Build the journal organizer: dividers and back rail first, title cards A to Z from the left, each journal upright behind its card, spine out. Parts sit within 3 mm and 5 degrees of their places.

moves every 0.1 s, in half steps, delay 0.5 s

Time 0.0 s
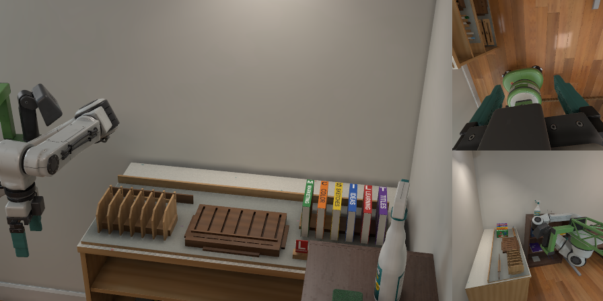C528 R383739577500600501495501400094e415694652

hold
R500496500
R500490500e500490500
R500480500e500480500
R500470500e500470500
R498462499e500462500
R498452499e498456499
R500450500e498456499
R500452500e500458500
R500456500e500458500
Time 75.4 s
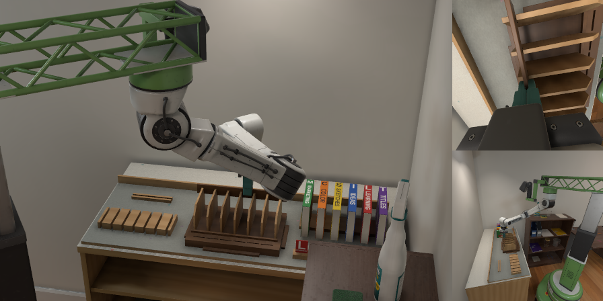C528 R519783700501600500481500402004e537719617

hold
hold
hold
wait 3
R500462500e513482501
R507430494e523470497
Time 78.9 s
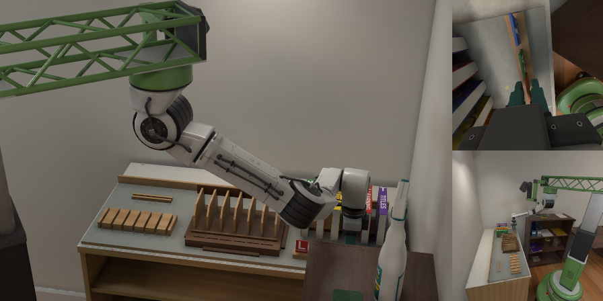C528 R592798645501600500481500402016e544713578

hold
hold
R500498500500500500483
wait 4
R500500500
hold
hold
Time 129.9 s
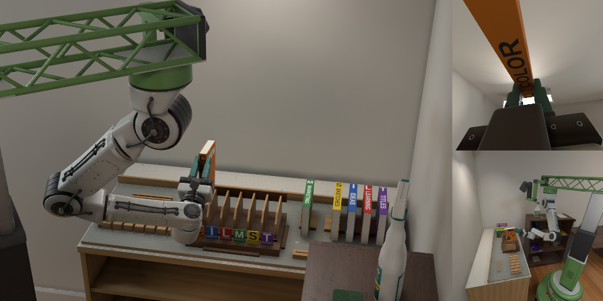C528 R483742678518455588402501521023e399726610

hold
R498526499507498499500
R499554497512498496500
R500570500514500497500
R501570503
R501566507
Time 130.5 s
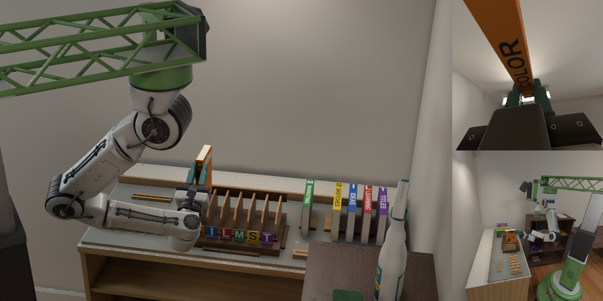C528 R482744678518454587402501520023e400727609

R501560509e534524507
R500544506
R501530503
R500514500
hold
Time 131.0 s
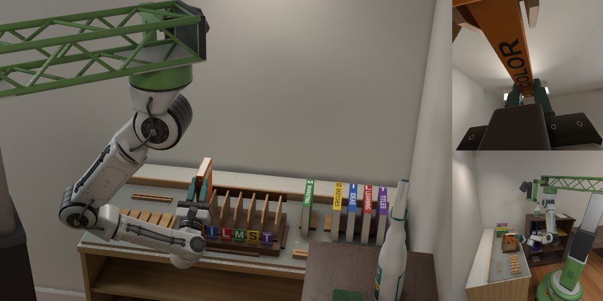C528 R482761678517447583402501520023e409736609

hold
R500500500500500500511
hold
hold
hold
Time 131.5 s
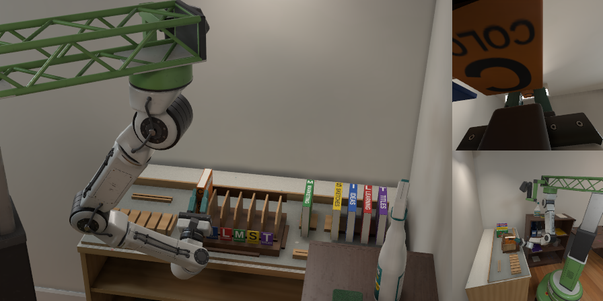C528 R482768679516448584402501520023e414739610

hold
hold
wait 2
R494496474497500501500
R497490449493500501500
R533490453490500502500
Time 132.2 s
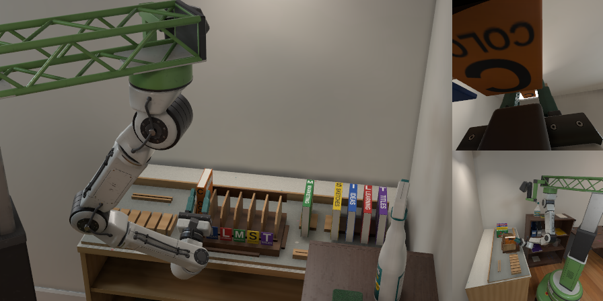C528 R482768679517448584402501520034e414739610

R579492472488500502500
R605494481486500503500
R611494479486500503500e554536496
R611494479486500503500e560536497
R612494479486500503500
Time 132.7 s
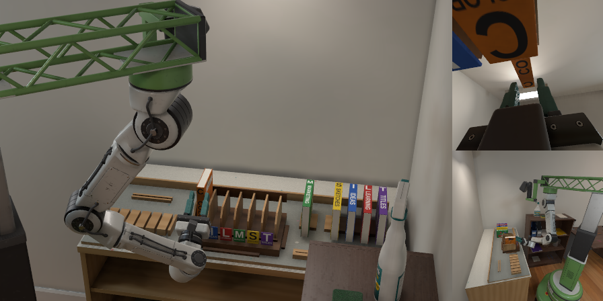C528 R484767672517451586402500520034e411738607

R610494481486500503500
R610494485486502503500
R604496500479502504500
R599502517472500506500
R592506534466500508500
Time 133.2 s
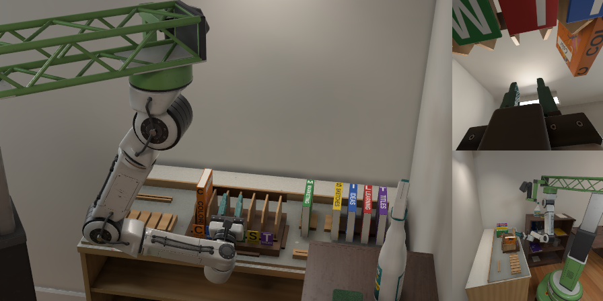C528 R512765666518463591402501519034e426747605

R588508543462502508500
R585508546462502508500
R585508546462502508500
R585510546460502507500
R583510545460500507500
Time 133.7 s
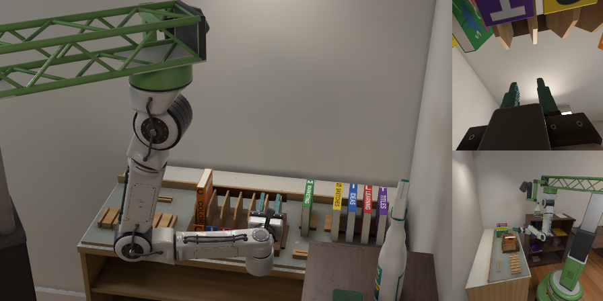C528 R540765668519483597402500519034e445755600

R584510543460500507500
R584510543460500507500
R584510543460502507500
R585510542460502507500
R585510542460500507500e628454516
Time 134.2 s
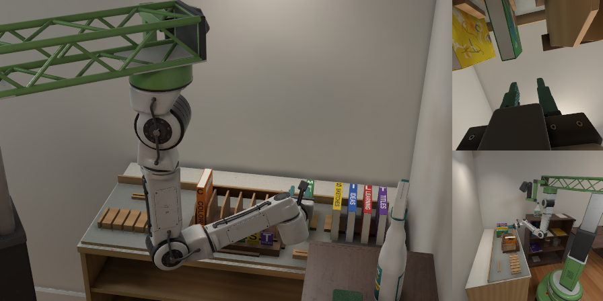C528 R562767679519518597402500519034e469757596

R585510542460500507500
R583510539460500507500
R577514543460500507500
R561524545463500506500
R543538544463502506500
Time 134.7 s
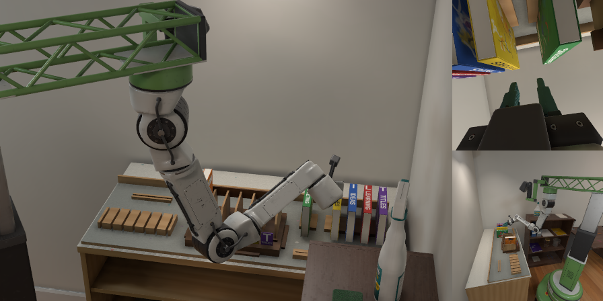C528 R585769691517550585402500519034e501750598

R522556526465502505500
R506564507470500505500
R498548495483500504500
R497518497
hold
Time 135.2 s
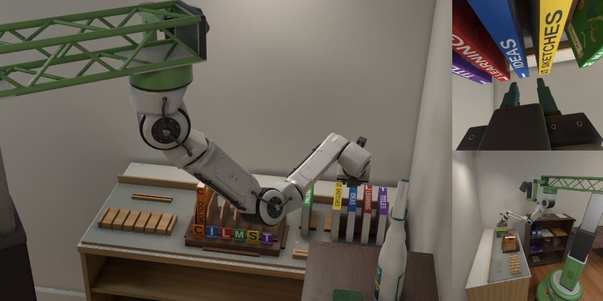C528 R603774702513577563402500519034e527731613

hold
hold
hold
R500500500500500500465
hold
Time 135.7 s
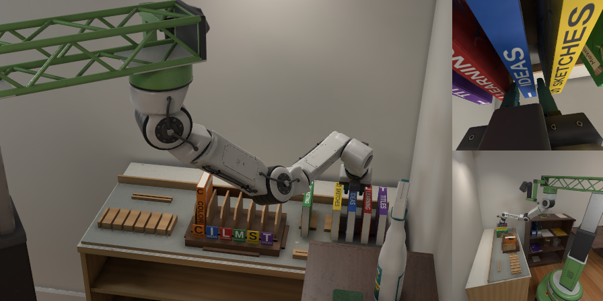C528 R603783703511585552402500520034e530726619

hold
hold
hold
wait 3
R498472495505500498500e500510478
R496446488512500496500
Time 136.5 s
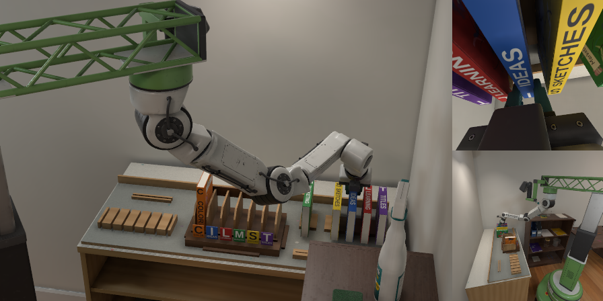C528 R603783703511585552402500520023e530726619

R495426481523500497500
R495420476530500495500
R495416470535500493500
R493414465538498492500
R493416460540498493500e467536449
R493418460540500493500e467532454
R492424458540500493500
